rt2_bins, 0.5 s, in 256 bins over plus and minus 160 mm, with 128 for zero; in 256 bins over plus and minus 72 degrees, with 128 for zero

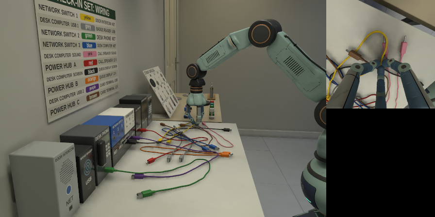R 471 -251 27, 0 0 -100, -99 15 0, 4, tips 0 -9 147, 10 6 146, -8 5 146. Base. Camera 394 1000 381, 18 -96 -22, -98 -19 -1

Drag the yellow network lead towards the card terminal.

0 128 128 135 128 128 128 253 128 127 128 129 129 128 127 129 128 128 128 128
